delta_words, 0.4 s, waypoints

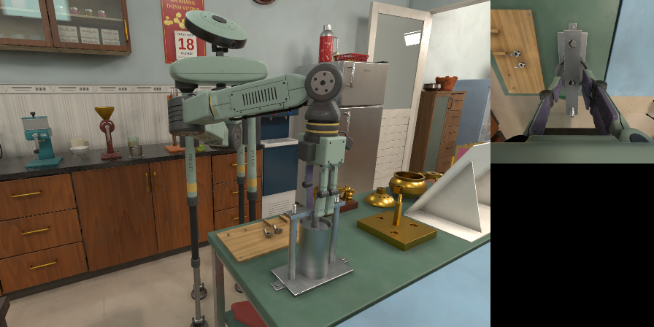R 150 231 528, -1 100 -1, 47 0 -88, 36. Base. Camera 397, 0 26 97, 100 1 0

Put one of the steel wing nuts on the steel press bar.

R up 16 open 4 B500500500
